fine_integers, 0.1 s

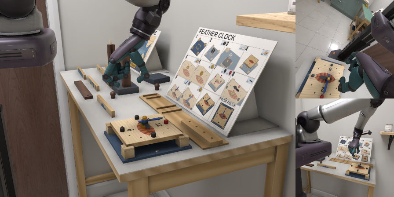R 356 -175 160, 14 -8 -99, -99 8 -15, 29, tips 16 16 107, 16 77 108, 6 43 74, -10 40 66, -21 39 60. Base. Camera 240 -1010 410, 19 93 -32, 98 -20 -2
35597,-17511,15988,-20848,22691,-2428,2895,1584,1646,10675,1595,7747,10810,632,4337,7401,-980,4037,6600,-2104,3943,5990,0,0,0

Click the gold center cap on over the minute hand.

33267,-16166,18008,-20587,22424,-3688,2864,1542,1659,10688,1592,7753,10804,633,4364,7338,-982,4046,6526,-2170,3954,5945,4,2,0
